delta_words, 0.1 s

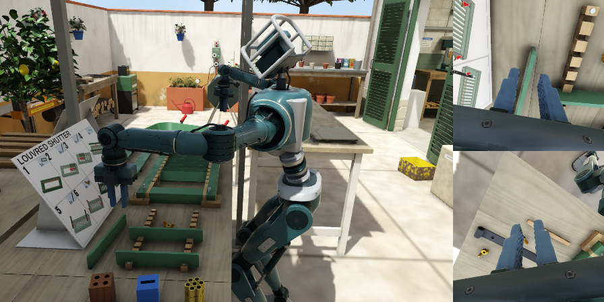R -7 383 1738, 0 100 0, 69 0 -72, 16. L -309 479 853, 0 100 0, 99 0 -14, 26. Base. Camera 569, 1 34 94, 100 -3 0

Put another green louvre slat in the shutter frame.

L right 1 down 4 near 2 close 8 B500500500
